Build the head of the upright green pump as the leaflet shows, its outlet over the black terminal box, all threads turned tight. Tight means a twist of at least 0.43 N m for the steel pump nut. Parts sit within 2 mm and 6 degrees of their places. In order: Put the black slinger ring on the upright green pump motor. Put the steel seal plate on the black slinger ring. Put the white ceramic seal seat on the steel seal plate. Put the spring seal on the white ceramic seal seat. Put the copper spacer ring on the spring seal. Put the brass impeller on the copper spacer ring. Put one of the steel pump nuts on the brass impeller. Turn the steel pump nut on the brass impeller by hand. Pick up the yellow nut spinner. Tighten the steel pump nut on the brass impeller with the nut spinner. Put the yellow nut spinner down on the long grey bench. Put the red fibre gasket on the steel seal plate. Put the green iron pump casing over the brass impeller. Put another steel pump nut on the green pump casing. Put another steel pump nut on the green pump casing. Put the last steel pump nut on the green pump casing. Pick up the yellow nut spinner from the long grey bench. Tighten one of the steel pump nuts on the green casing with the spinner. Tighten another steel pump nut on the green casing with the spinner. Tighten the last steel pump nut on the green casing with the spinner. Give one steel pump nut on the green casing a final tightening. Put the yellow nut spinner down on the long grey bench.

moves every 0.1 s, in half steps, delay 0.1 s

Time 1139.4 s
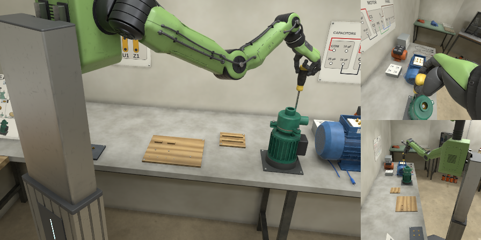C527 R616598538506592539595507468023t513528624i523564625m507568624r490543556e535577483

R496506499525518490500
Rt510520494m499488497
R501504503
hold
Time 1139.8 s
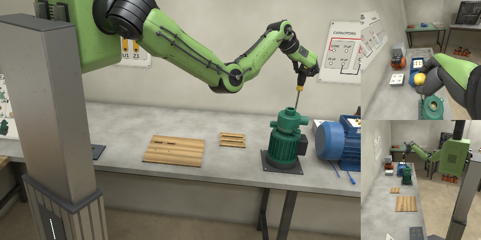C527 R616598538519583553590507456024t513528624i524565625m507569625r490543556e533584477

R500500500500500500500
Rt511520494
hold
hold
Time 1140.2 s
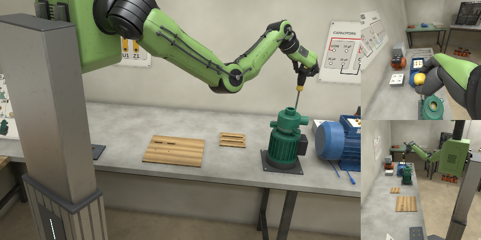C527 R616598538519583552590507457024t513528624i524565625m507569625r490543556e533585477

R499500502500500500500
hold
R500500500
hold
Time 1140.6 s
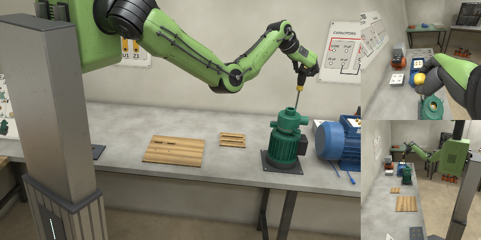C527 R616598538519583552590506457024t514528624i524565625m507569625r490543556e533585477

Rt511519494
Rt505509498i499496499m499494499
Rt500499500i500501500m500500501
Rt500498500i500502500m500502500
Rt500498500i500503500m500503500
Rt501497500i500504500m500504499
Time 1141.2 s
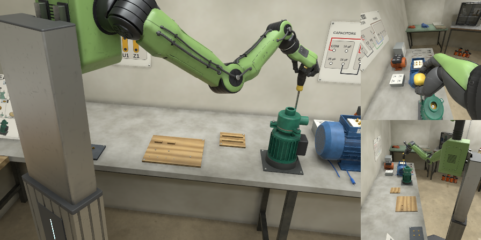C527 R616598538519583552590506457028t513525624i524567625m507571625r490543556e533585477

Rt501493500i500507500m500506500r500499503
Rt501494500m500504500r500498506
Rt501496500m500501500r500498508
hold
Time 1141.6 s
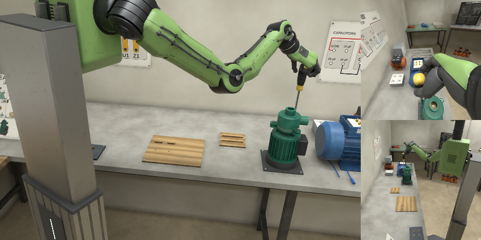C527 R616598538519583552590507457040t514520624i524574625m507576625r490541560e533585477

Rr500500504
hold
Rr500500502
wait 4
R500500500502502501500
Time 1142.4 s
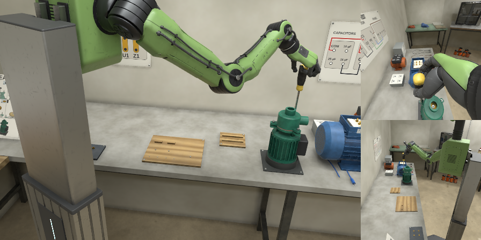C527 R616598538519583552590507457041t515519624i524574625m507575625r490540566e533585477

hold
R500498500
hold
hold
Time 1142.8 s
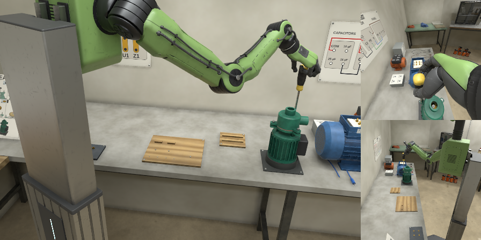C527 R616597538519583553590507456041t515519624i524574625m507575625r490540566e533584477

hold
R499502502497498503500
R501502503489494506500
R502500505479486511500
R506498507469474514500
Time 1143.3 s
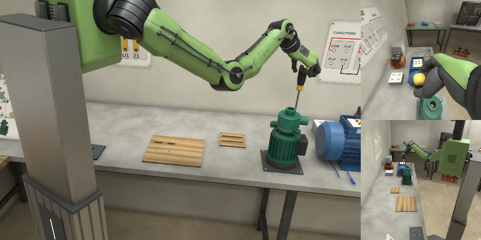C527 R616598538515586549591508458041t515519624i524574625m507575625r490540566e533583478

R507496509458456514500
R505494510450440513500
R503494510450428509500
R501496509452424501500
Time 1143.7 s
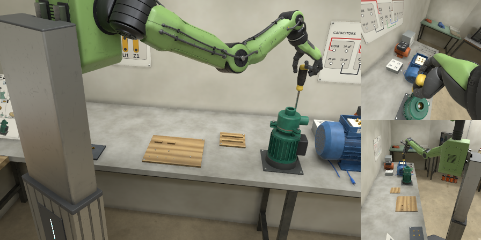C527 R616598539494597522599508489041t515519624i524574625m507575625r490540566e537571487

R499498508457422494500
R496500509459420489500
R495500509460422482500
R491502507460424476500
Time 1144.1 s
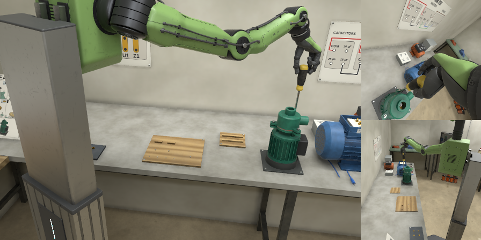C527 R616598540497599487591508542041t515519624i524574625m507575625r490540566e538562493

R490504505461426468500
R488504504462430464500
R489504502471442465500
R491502501479458471500
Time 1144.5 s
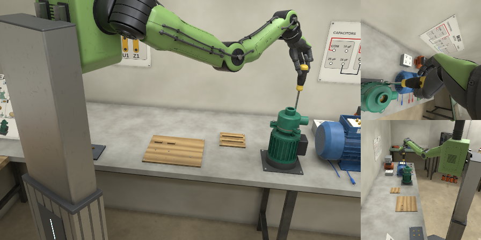C527 R616598540532589468560507579041t515519624i524574625m507575625r490540566e535572491

R496502500489478483500
hold
hold
R500500500500500500500
hold
